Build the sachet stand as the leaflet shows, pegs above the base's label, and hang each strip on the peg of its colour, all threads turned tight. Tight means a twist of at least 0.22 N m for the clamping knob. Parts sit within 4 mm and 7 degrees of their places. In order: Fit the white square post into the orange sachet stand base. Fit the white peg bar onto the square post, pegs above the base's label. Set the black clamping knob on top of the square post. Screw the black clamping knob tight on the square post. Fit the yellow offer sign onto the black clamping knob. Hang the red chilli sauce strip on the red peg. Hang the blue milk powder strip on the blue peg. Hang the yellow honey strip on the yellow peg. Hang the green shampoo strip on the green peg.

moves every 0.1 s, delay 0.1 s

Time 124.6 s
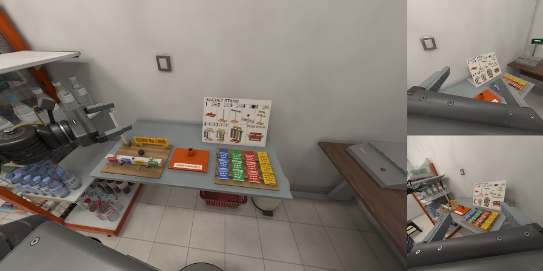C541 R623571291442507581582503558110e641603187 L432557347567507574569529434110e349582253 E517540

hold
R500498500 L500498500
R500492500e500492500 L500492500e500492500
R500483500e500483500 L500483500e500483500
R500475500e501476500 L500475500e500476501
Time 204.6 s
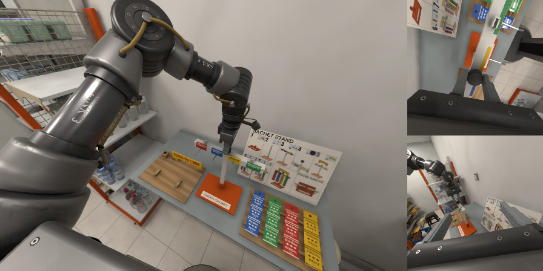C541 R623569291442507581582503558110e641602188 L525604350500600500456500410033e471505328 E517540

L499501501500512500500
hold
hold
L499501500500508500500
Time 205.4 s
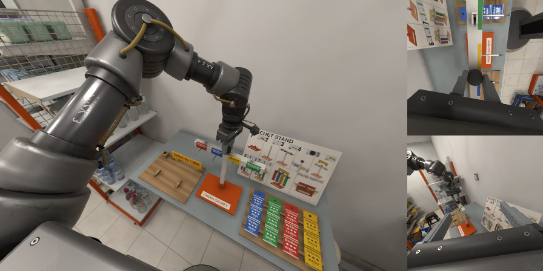C541 R623570291442507581582503558110e641602188 L525604350500600500431500428033e471506328 E517540

L499501500500499500500
L499501500500497500500
L499501500500496500500
L500501501500496500521
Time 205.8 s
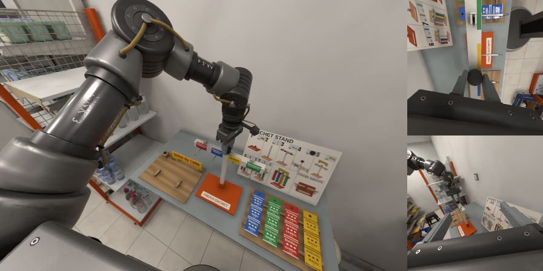C541 R623569291442507581582503558110e641602188 L525604350500600500431500428033e471506328 E517540

hold
hold
hold
L499500500500499500500
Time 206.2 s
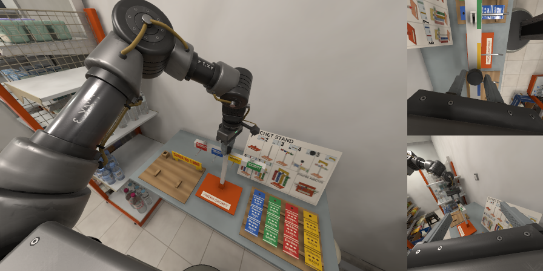C541 R623569291442507581582503558110e641602188 L525604350500600500433500426048e471506328 E517540

hold
L500498500
L500490500
L499482501
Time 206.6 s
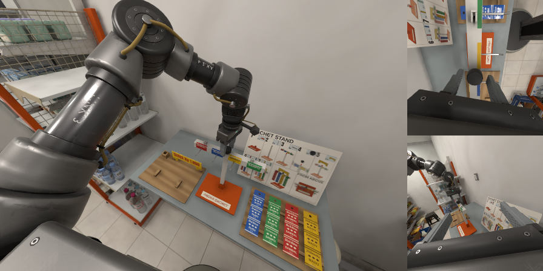C541 R623569291442507581582503558110e641602188 L525604350500600500433500425054e471506328 E517540

L492476506498499497500
L484476513496499493500
L472483524494498489500
L462493532492499488487
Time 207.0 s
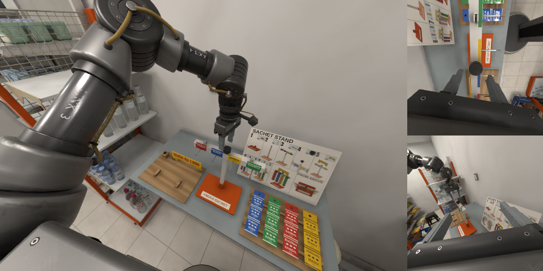C541 R623570291442507581582503558110e640602188 L522596352504600498434501425054e464502328 E517540

L457501537491498487500e440520521
L458505536491498486500e441529521
L460508534492498486500e447531517
L460510533492498486500
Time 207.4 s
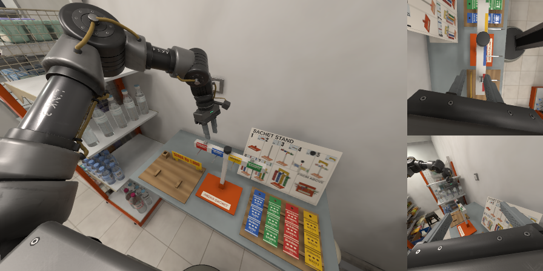C541 R623569291442507581582503558110e641602187 L507595365522597487437504423041e442509335 E517540

L462516532491497486500
L463524530491496486500
L468535525492496489500
L472543519493495492500
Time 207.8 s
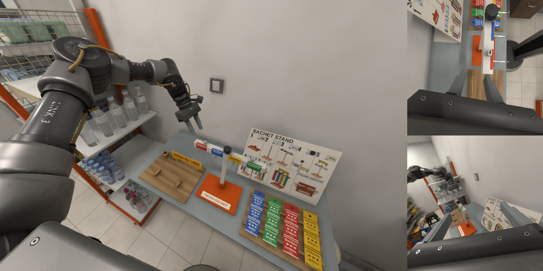C541 R623569291442507581582503558110e641602188 L491601378541588477441507420041e426521340 E517540

L475547515495495495500
L475548514496495497500
L475548513497496498500
L474550513497496499500
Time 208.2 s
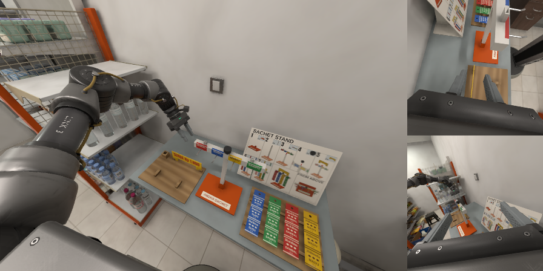C541 R623569291442507581582503558110e641602188 L480619385550582473446505416041e421537343 E517540

L475549513497496500500
L477547512497497500500
L482541510498497500500
L488535507499498499500
